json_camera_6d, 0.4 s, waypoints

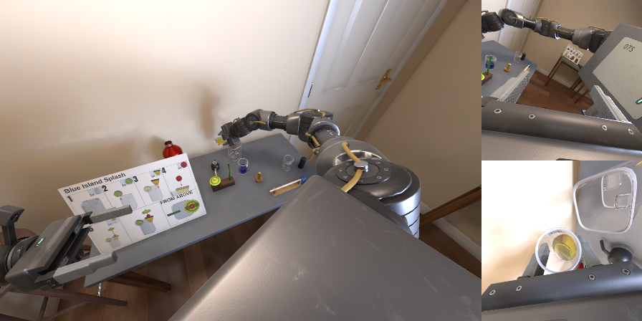R -102 -121 902, -53 14 83, 41 90 11, 51. L -245 140 318, 93 -21 29, 35 41 -84, 110. Base. Head -42 48. Camera 719, 0 -67 -74
{"right": {"position": [-0.102, -0.121, 0.902], "rotation": [0.738, -0.405, 0.539, 0.413, 0.904, 0.113], "gripper": 0.051}, "left": {"position": [-0.245, 0.140, 0.318], "rotation": [-0.057, -0.886, -0.461, 0.350, 0.414, -0.840], "gripper": 0.110}, "base": [0.000, 0.000, 0.000], "head": [-0.740, 0.830]}

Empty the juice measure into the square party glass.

{"right": {"position": [-0.100, -0.124, 0.898], "rotation": [0.694, -0.304, 0.652, 0.249, 0.952, 0.179], "gripper": 0.045}, "left": {"position": [-0.245, 0.140, 0.318], "rotation": [-0.058, -0.885, -0.461, 0.350, 0.415, -0.840], "gripper": 0.110}, "base": [0.000, 0.000, 0.000], "head": [-0.740, 0.830]}
